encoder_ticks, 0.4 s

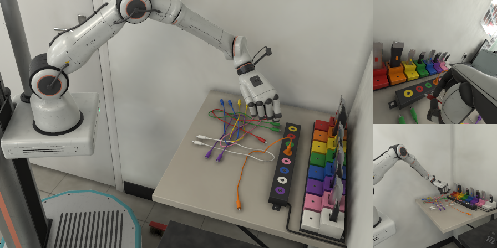R joints -12 47 77 138 -69 -30, 817 -17 76, 31 -13 -94, 18 -96 20, 0, tips 24 51 155, 26 77 157, 9 64 89, -14 61 79, -31 60 72. Torso joints 525. Base. Camera 392 -1119 919, 8 79 -61, 100 -9 2
1906,2581,2925,3619,1264,1703,0,24,51,155,26,77,157,9,64,89,-14,61,79,-31,60,72,525,0,0,2048

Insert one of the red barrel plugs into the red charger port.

1922,2590,2903,3515,1328,1403,0,26,66,148,29,62,148,9,64,89,-14,61,79,-31,60,72,525,0,0,2048
